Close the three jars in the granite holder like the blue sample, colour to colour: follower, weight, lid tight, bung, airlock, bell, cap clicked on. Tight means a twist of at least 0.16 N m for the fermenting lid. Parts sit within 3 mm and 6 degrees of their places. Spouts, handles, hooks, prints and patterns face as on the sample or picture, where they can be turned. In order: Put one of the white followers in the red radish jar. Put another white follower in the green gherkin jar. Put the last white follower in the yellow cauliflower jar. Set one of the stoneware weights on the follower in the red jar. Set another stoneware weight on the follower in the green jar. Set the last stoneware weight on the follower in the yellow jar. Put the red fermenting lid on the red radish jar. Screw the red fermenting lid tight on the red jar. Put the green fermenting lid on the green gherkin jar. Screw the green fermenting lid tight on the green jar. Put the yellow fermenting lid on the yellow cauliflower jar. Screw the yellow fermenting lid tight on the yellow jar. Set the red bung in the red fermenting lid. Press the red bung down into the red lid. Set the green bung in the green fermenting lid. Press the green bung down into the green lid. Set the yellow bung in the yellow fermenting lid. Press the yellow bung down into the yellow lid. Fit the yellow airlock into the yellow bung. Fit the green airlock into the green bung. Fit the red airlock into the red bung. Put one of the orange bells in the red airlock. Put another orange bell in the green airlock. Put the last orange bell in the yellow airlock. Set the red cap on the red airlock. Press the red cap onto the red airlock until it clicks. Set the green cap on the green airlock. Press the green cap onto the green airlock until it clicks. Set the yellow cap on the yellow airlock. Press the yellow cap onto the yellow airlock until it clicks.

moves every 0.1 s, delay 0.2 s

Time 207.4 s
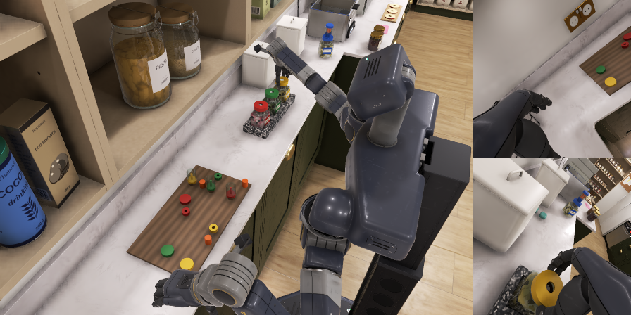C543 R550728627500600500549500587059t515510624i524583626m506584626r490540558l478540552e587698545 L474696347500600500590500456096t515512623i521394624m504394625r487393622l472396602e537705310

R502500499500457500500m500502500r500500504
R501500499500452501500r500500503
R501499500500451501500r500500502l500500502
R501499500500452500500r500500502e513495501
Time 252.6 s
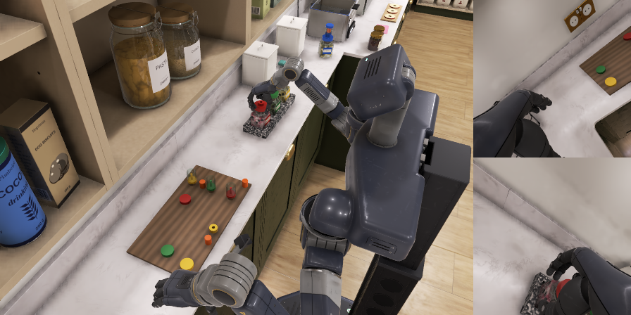C543 R519721550500600500413500548040t515519624i524574625m506574625r490540566l479539559e602720534 L474696347500600500590500456096t515512623i521394624m504394625r487393622l472396602e537705310

R484508451500492500500e483507496
R484508451500493500500e482505496
R484508451500493500500e480504496
R484507451499492500500e477503495
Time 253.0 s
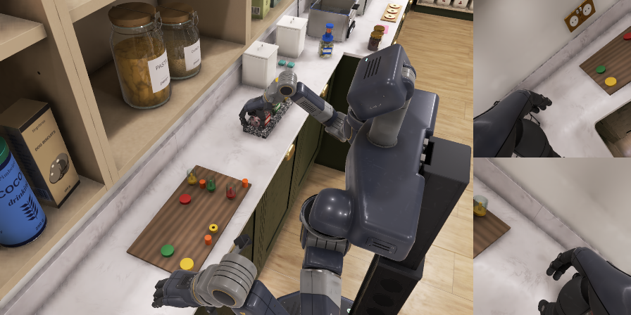C543 R512725531500600501408500539040t515519624i524574625m506574625r490540566l479539559e594723532 L474696347500600500590500456096t515512623i521394624m504394625r487393622l472396602e537705310

R484507450499492500500e475502495
R484508450500492500500e474501495
R484508451500492501500e472501493
R484508451500493501500e470500492
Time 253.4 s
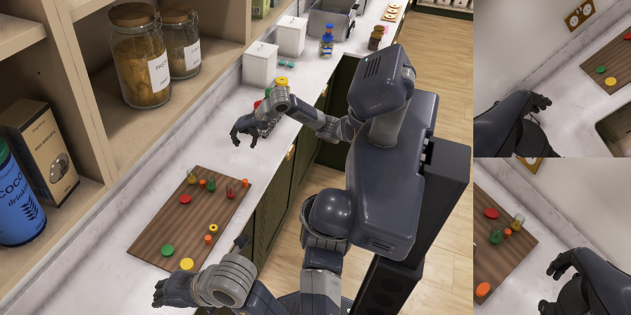C543 R504728509500600500404500528040t515519624i524574625m506574625r490540566l479539559e583724530 L474696347500600500590500456096t515512623i521394624m504394625r487393622l472396602e537705310

R484508451500493500500e469498490
R484507451499492500500e468497488
R484507451499492500500e468497486
R484507451500493501500e468497483
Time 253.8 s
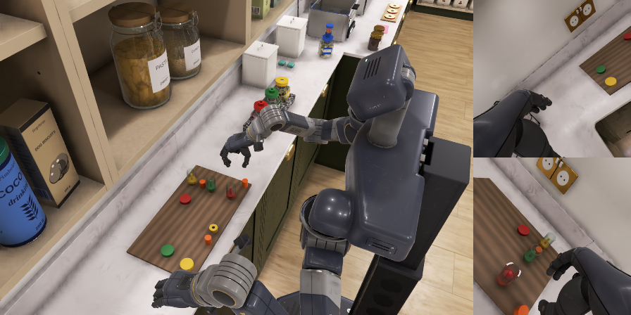C543 R497732486500600501401500517040t515519624i524574625m506574625r490540566l479539559e569723526 L474696347500600500590500456096t515512623i521394624m504394625r487393622l472396602e537705310

R484508451500493501500e469496481
R485508452499492500500e470496479
R485507452499492500500e471495477
R485507452500493501500e472494476
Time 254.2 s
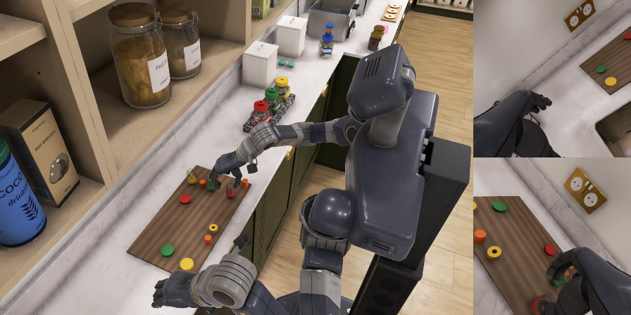C543 R488736461501600500400501503040t515519624i524574625m506574625r490540566l479539559e555721517 L474696347500600500590500456096t515512623i521394624m504394625r487393622l472396602e537705310

R486508455500493501500e476495476
R488509462500494501500e482497479
R493511478499496501500e492500487
R499512492
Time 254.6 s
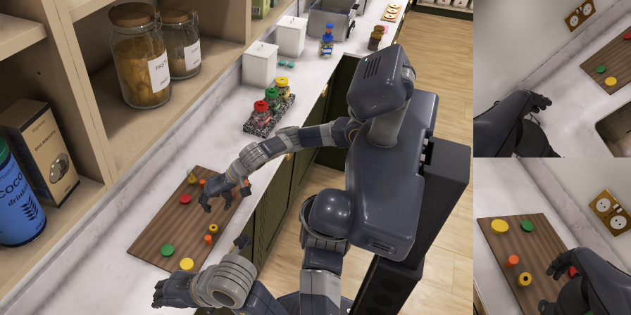C543 R482739443500600501400500494040t515519624i524574625m506574625r490540566l479539559e544718507 L474696347500600500590500456096t515512623i521394624m504394625r487393622l472396602e537705310

R501507499
hold
R501500501500500500500
hold
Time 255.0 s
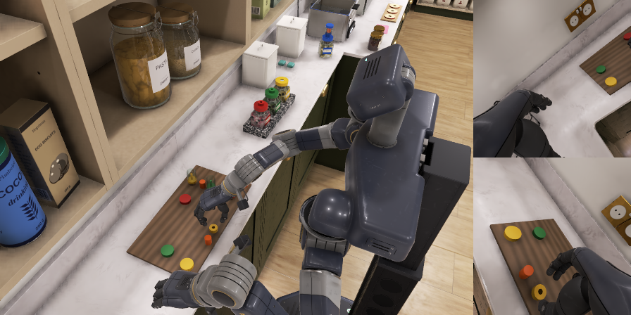C543 R480743439500600500400500492040t515519624i524574625m506574625r490540566l479539559e544720506 L474696347500600500590500456096t515512623i521394624m504394625r487393622l472396602e537705310

hold
R502504501
R501510502
R501516502
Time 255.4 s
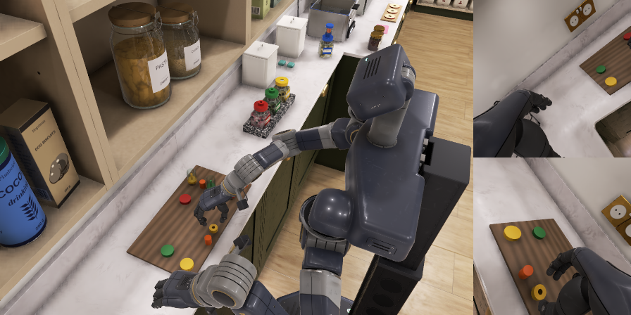C543 R480744439500600500400500491040t515519624i524574625m506574625r490540566l479539559e544720506 L474696347500600500590500456096t515512623i521394624m504394625r487393622l472396602e537705310

R501520501
R501517501
R501512501t500506500i500497500m500496500
Ri500496500
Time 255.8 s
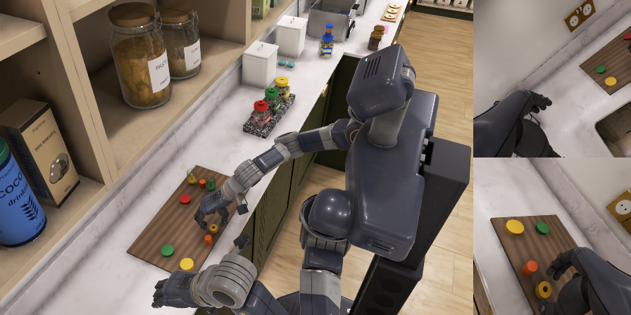C543 R480752440500600500400500491040t515519624i524574625m506574625r490540566l479539559e548724505 L474696347500600500590500456096t515512623i521394624m504394625r487393622l472396602e537705310

Rt500506500i500496500m500496500
Rt500505500i500496500m500496500
Rt500504500i500496500m500496500
Rt500504500i500496500m500496500
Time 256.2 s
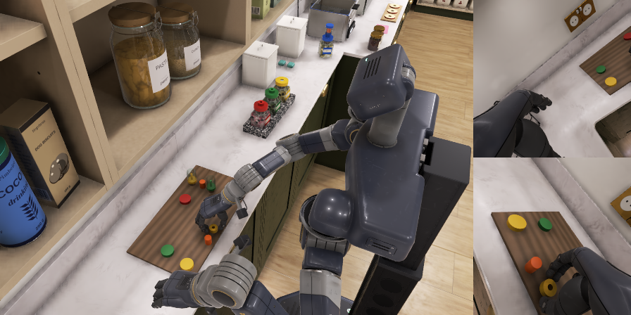C543 R480753440500600500400500491029t515525624i524570625m506570625r490540566l479539559e548725505 L474696347500600500590500456096t515512623i521394624m504394625r487393622l472396602e537705310

Rt500504500i500496500m500496500
Rt500499500i500496500m500495500
Rt500503499i500499500m500499500
Rt501508498i500499499m500499499r500500499l500500499
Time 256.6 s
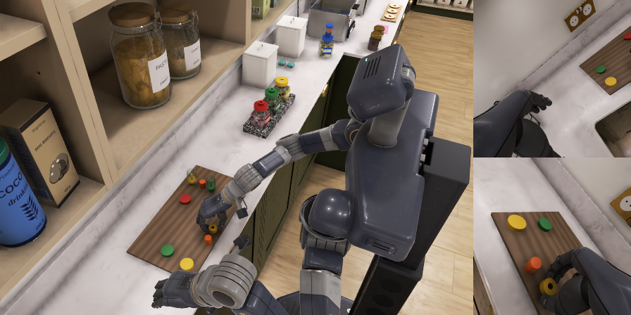C543 R480753440500600500400500491023t515527625i524565625m506565626r490540566l479539559e548725505 L474696347500600500590500456096t515512623i521394624m504394625r487393622l472396602e537705310

Rt501514496i499498499m500498498r500500497l500500497
Rt501512497i499496499m500495498l501500497
Ri499494499r500500497
R502500501m499494498r500500497l501501497
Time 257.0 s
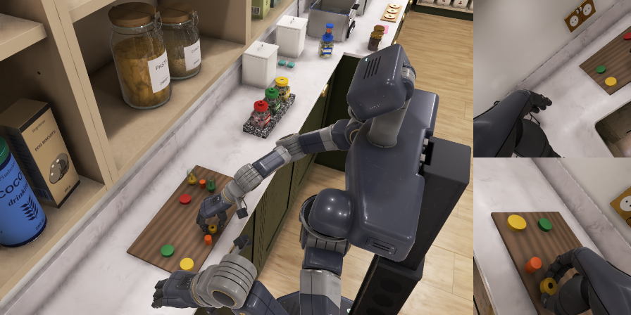C543 R480753440500600500400500491021t515531624i523567625m507566625r490540563l479539557e548725505 L474696347500600500590500456096t515512623i521394624m504394625r487393622l472396602e537705310

R502500502
Rr500500497l500500498
Rr500500497l500500498
hold
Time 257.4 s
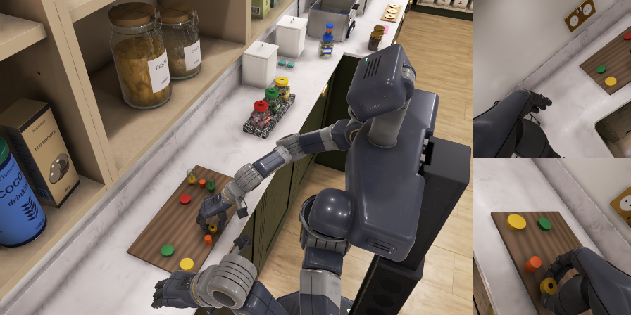C543 R480753440500600500400500491020t515530624i524566625m506566625r491540560l479540554e548725506 L474696347500600500590500456096t515512623i521394624m504394625r487393622l472396602e537705310

hold
R502493500r499501499l500501499
R502484501
R503473504500501500500e489487503
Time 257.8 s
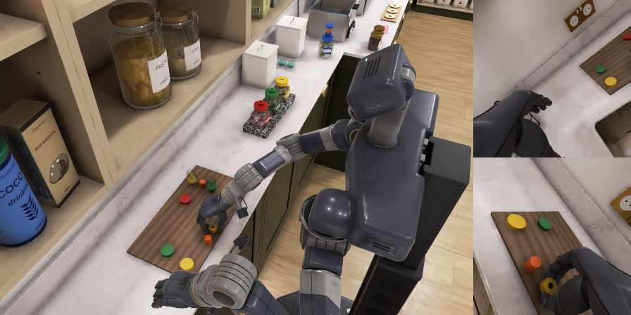C543 R480752440500600500400500491020t515530624i524566625m506566625r490540558l479540552e548724506 L474696347500600500590500456096t515512623i521394624m504394625r487393622l472396602e537705310

R504464508500502500500r500501499l500501499e488483506
R508462519500503500500
R513467530500504500500
R516477541500506500500t500510497r500502499
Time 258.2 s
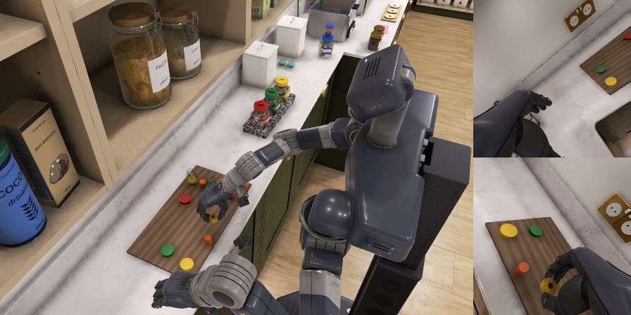C543 R482738444500600500400500494020t515530624i524566625m506566625r490541557l478541551e545719509 L473696347500600500590500456096t515512623i521394624m504394625r487393622l472396602e537705310

R519487548500508500500e523502525
R520492551500508500500e529504525
R520494551500508499500e531506522
R520494550500508499500e532505519
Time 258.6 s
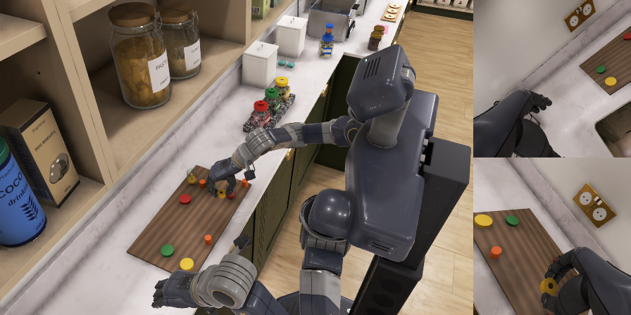C543 R489731464499600500400499505020t515530624i523566625m506566625r490543556l478541551e555720519 L474696347500600500590500456096t515512623i521394624m504394625r487393622l472396602e537705310

R520494550501508500500e533505518
R520494551501508500500e534504515
R520493551500508500500e533503512
R520493551500508500500e533503510
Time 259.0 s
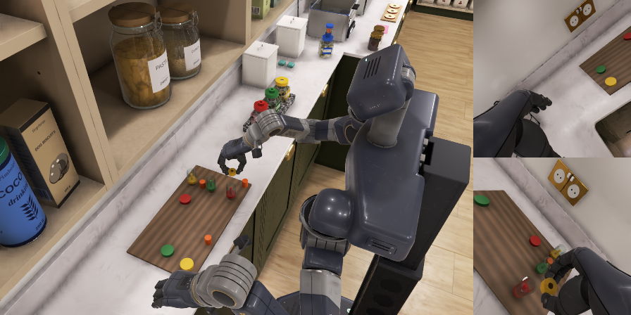C543 R499728490500600500402500519020t515530624i523566625m506566625r490543556l478541551e570722527 L474696347500600500590500456096t515512623i521394624m504394625r487393622l472396602e537705310

R520494551500508499500e531503508
R519494551500508499500e530501507
R519494551501508500500e529500506
R520494550501508500500e527499504
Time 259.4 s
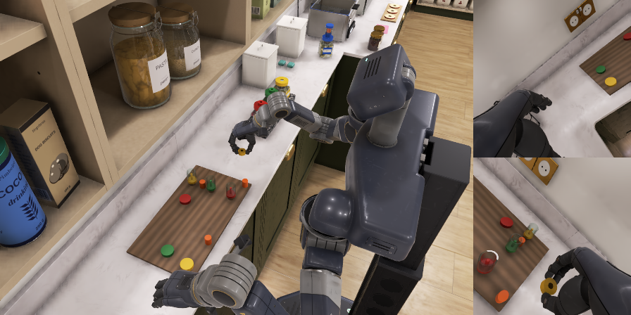C543 R506726510500600499405500530020t515530624i523566625m506566625r490543556l478541551e585724531 L474696347500600500590500456096t515512623i521394624m504394625r487393622l472396602e537705310

R520493550500508500500e524498503
R520493551500508500500e522497503
R520494551500508500500e519496504
R519494550500508500500e517495504
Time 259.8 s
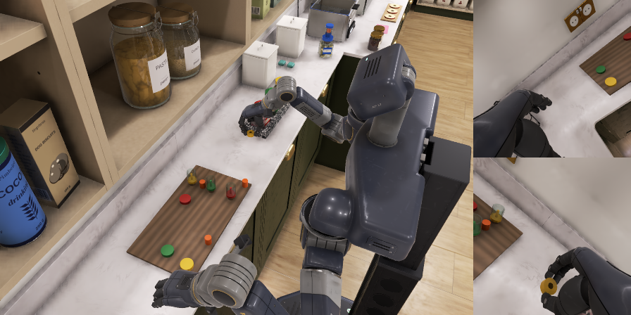C543 R515723532500600500409500541020t515530624i523566625m506566625r490543556l478541551e597723532 L474696347500600500590500456096t515512623i521394624m504394625r487393622l472396602e537705310

R519493550501508500500e515493504
R520493550501508500500e513492504
R520494550500508500500e511491505
R520494550500508500500e509490506
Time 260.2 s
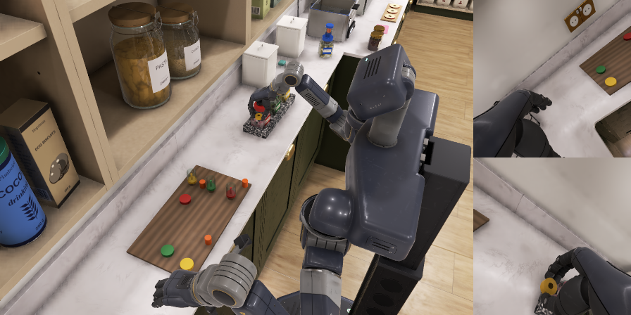C543 R523720555500600500415500552020t515530624i523566625m506566625r490543556l478541551e603720534 L474696347500600500590500456096t515512623i521394624m504394625r487393622l472396602e537705310

R520494550501508500500e508489506
R519494550501508500500e506487507
R519493550501509500500e504486508
R520493550501509500500e502485508
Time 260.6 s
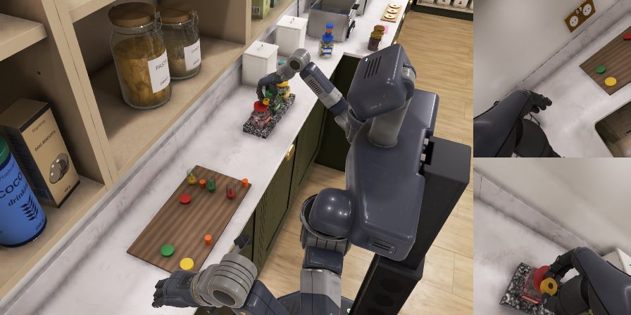C543 R532718578500600499422501562020t515530624i523566625m506566625r490543556l478541551e607715537 L474696347500600500590500456096t515512623i521394624m504394625r487393622l472396602e537705310

R520493550501508500500e500483509
R519494550500508500500e499481509
R519494549500508500500
R519493549501508500500
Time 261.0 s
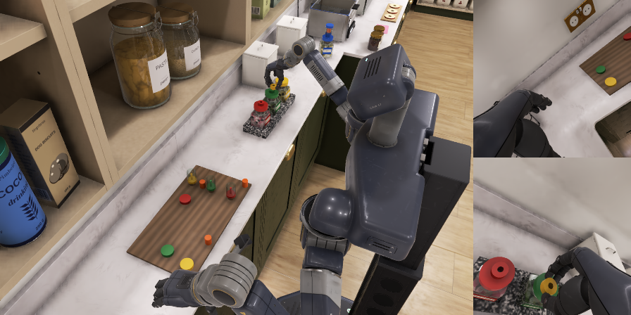C543 R540715601500600499431501572020t515530624i523566625m506566625r490543556l478541551e607707541 L474696347500600500590500456096t515512623i521394624m504394625r487393622l472396602e537705310

R519495549501508500500
R517502543501507500500
R513509535501506500500
R508513520t501509498i499494498m501495498
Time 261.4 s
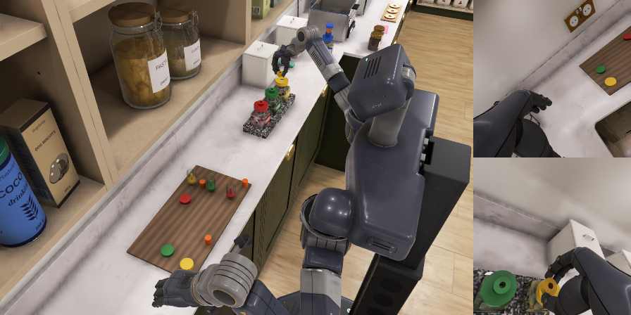C543 R549715624500600499440501580020t515530624i523566625m506566625r490543556l478541551e603697545 L474696347500600500590500456096t515512623i521394624m504394625r487393622l472396602e537705310

R502514506
R500509500
R500502499501501500500
hold
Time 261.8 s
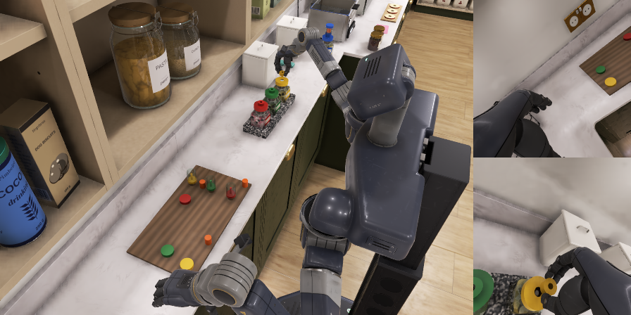C543 R550720628500600499442501581020t514529624i523565625m507565625r490543556l478541551e601697545 L474696347500600500590500456096t515512623i521394624m504394625r487393622l472396602e537705310

hold
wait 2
R500499498
hold
R501499498
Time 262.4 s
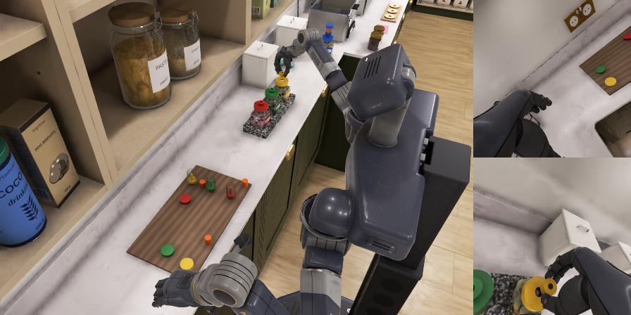C543 R550720628500600500442500582020t514529624i523565625m507565625r490543556l478541551e602698545 L474696347500600500590500456096t515512623i521394624m504394625r487393622l472396602e537705310

hold
hold
hold
R501504498504500495500
R502508496508499490500e507508497
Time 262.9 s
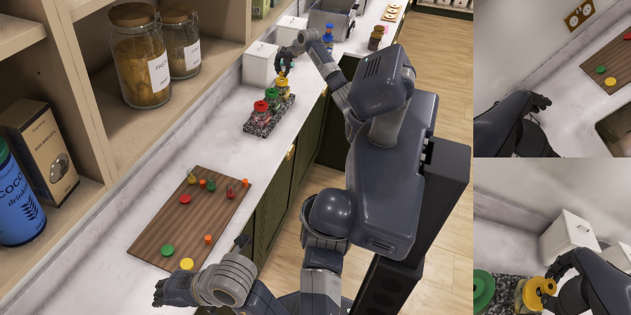C543 R550720627500600500442500582020t514529624i523565625m507565625r490543556l478541551e602698545 L474696347500600500590500456096t515512623i521394624m504394625r487393622l472396602e537705310

R500508496509499489500e507507497
R498506496508500490500
R499503497505500493500
R500502499
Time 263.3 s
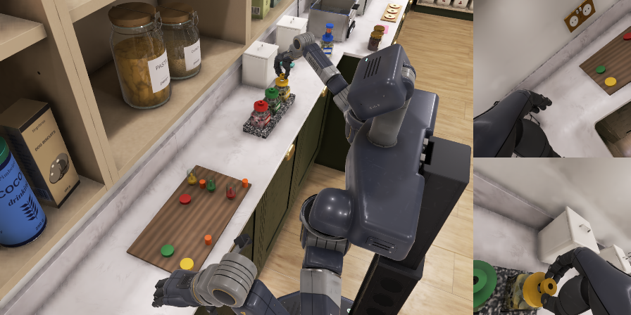C543 R551723627514598511442499581020t514529624i523565625m507565625r490543556l478541551e604701544 L474696347500600500590500456096t515512623i521394624m504394625r487393622l472396602e537705310

R500501499500500500500
R499501498
R499500497
R499499498499500501500
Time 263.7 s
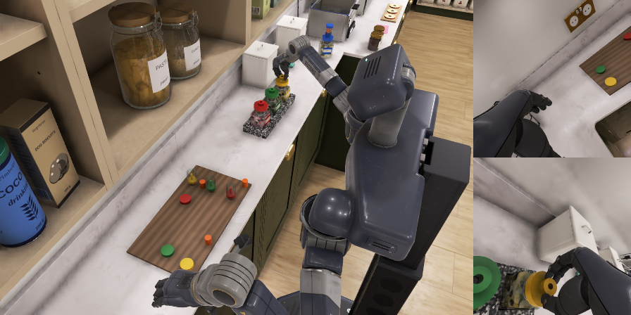C543 R550724626518597514442499581020t514529624i523565625m507565625r490543556l478541551e604702544 L474696347500600500590500456096t515512623i521394624m504394625r487393622l472396602e537705310

R501499500497500505500
R503500501494500509500
R505501502492500511500t502511498
R505501502493500511500
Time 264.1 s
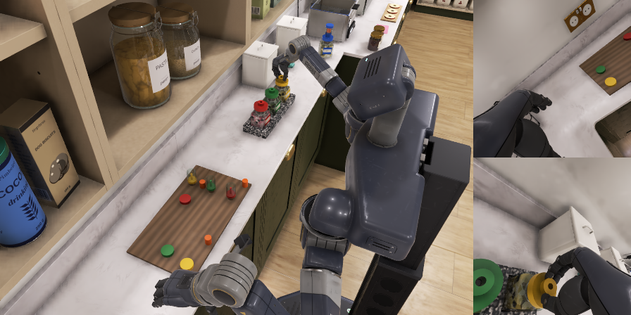C543 R550724626513599510442499581020t514529624i523565625m507565625r490543556l478541551e604702544 L474696347500600500590500456096t515512623i521394624m504394625r487393622l472396602e537705310

R503500501496500507500
hold
hold
Rt501508498i500496499m499497499
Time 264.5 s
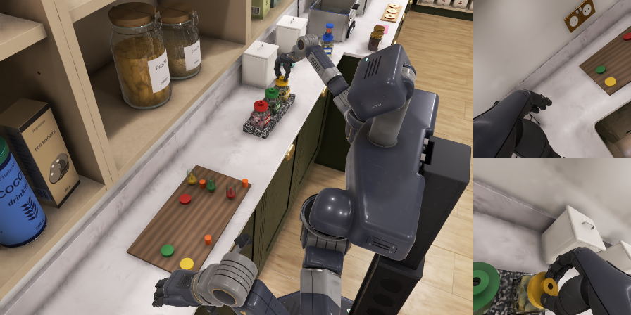C543 R551725627501600502442499581020t515529625i523565625m507565625r490543556l478541551e604701544 L474696347500600500590500456096t515512623i521394624m504394625r487393622l472396602e537705310

Rt500503500i500499500m500499500
Rt500499500i500501500m500501500
R501499499t500498500i500502500m501502500
R501495499499500500500t500497500i500503500m500503500
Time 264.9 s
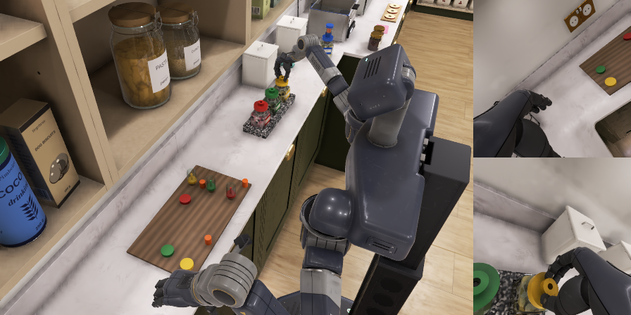C543 R551725627501600502442499581022t515528625i524566625m507566625r490543556l478541551e604701544 L474696347500600500590500456096t515512623i521394624m504394625r487393622l472396602e537705310

R501490500498500501500t500496500i500504500m500504500
R500488500t500495499i500504500m500504500r500498504l500500503
R500489499t500508499i500496500m500496500r500497510l501498509
R501493499t500507499i500489500m499489500
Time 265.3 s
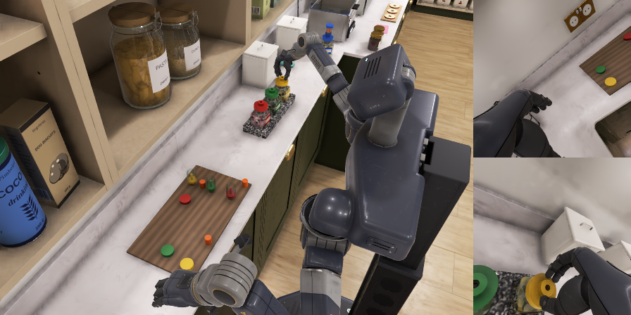C543 R550721627500600500442500581031t515524625i524570625m507570625r490542557l478541552e603699544 L474696347500600500590500456096t515512623i521394624m504394625r487393622l472396602e537705310

R501497500t500511500i500489500m499489500
Rt500503500i500495500m500495500
Rt500503500i500497500m500496500
Rt500503499m500498500l500500499
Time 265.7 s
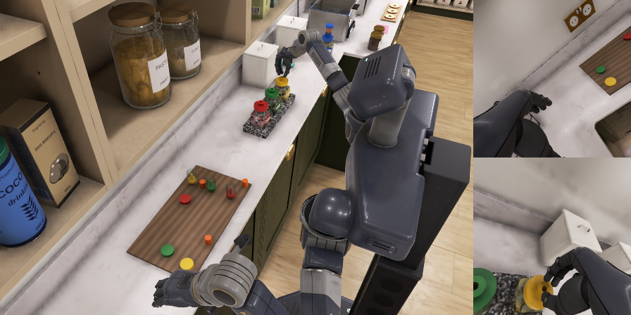C543 R550720627500600500442500581011t515534624i524559625m506560625r490540566l479539560e603698545 L474696347500600500590500456096t515512623i521394624m504394625r487393622l472396602e537705310

Rt502517494i498491497m499492496r500500498l500500498
R501501499t500503499i499498499m500498499r499500500l500499500
R501503499t501513495i499493497m500494497r500501499l500500499
R501505499t499493503i501503501m501504502r500500501l500500501
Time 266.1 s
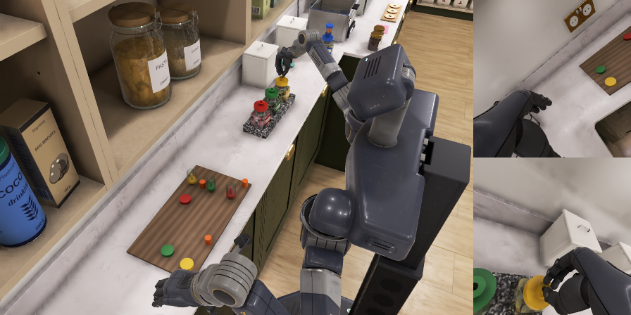C543 R550720627500600500442500581000t516543621i523554624m506554623r490540565l479539559e603698545 L474696347500600500590500456096t515512623i521394624m504394625r487393622l472396602e537705310

R501507499t500502500i500499500m500499500r500501500l500500499
R501511499t500492503i501505502m500504503r500500501l500500501
R501516499i501503502m500502502
R501521499t500494502m500503501
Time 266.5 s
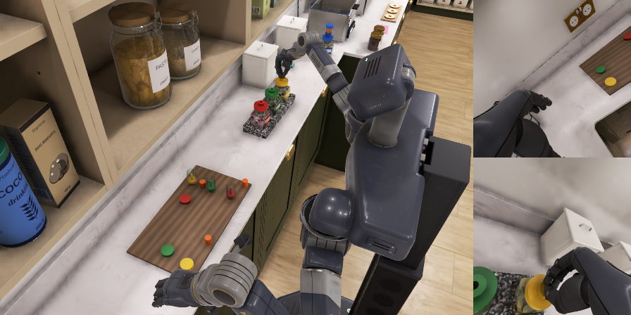C543 R550722627499600501442499581000t515541623i523555624m506555624r490541565l479539559e603700544 L474696347500600500590500456096t515512623i521394624m504394625r487393622l472396602e537705310

R501524500t500493503i501504502
R501525500t500492503i501505502
Rt500490503i501506502m500502501
Rt500489503
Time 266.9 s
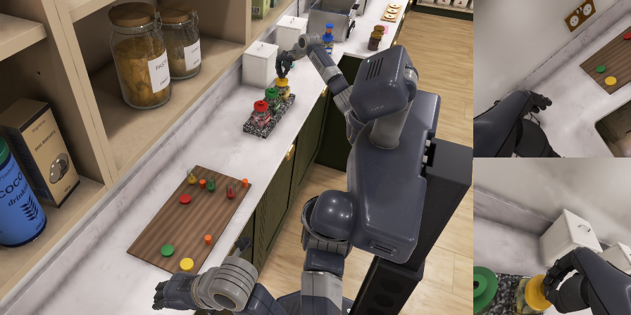C543 R550722627498600503442497581000t515542623i523555625m506557625r490540566l478539560e603701544 L474696346500600500590500456096t515512623i521394624m504394625r487393622l472396602e537705310

Rt500488503i501506501m501502501
R501524500t500485503i502509501m501504501
R501518500t500483503
R501510500t500481504i502509502m500505502
R500493500t500480504i501509503
